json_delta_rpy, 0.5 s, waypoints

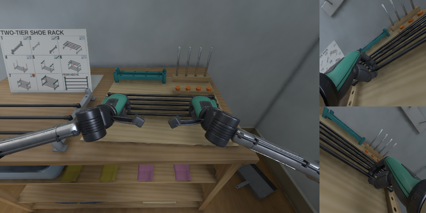R 565 -129 41, 42 -2 -91, 91 -4 42, 7, tips 15 36 124, 24 58 125, 6 58 125, -10 40 63, -21 39 57. L 575 133 42, 42 -2 -91, -91 4 -42, 7, tips 15 -36 125, 24 -58 126, 6 -58 125, -10 -40 64, -21 -39 58. Base. Head 0 27. Camera 198 0 402, 75 0 -66, 0 -100 0

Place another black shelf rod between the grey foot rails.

{"right": {"position": {"x": 0.3, "y": 0.0, "z": 19.0}, "grip": 0.00, "thumb": {"thumb_x": 1.8, "thumb_y": 16.5, "thumb_z": -5.7}, "index": {"index_x": -2.0, "index_y": -9.0, "index_z": -3.0}, "middle": {"middle_x": -1.0, "middle_y": -9.0, "middle_z": -4.0}, "ring": {"ring_x": 0.1, "ring_y": 1.0, "ring_z": -5.8}, "little": {"little_x": 0.4, "little_y": 0.8, "little_z": -4.6}}, "left": {"position": {"x": 0.2, "y": -0.1, "z": 18.6}, "grip": 0.00, "thumb": {"thumb_x": 2.1, "thumb_y": -17.2, "thumb_z": -6.7}, "index": {"index_x": -2.0, "index_y": 11.0, "index_z": -4.0}, "middle": {"middle_x": 0.0, "middle_y": 8.0, "middle_z": -4.0}, "ring": {"ring_x": 0.1, "ring_y": 0.0, "ring_z": -5.8}, "little": {"little_x": 1.2, "little_y": -1.0, "little_z": -4.2}}}
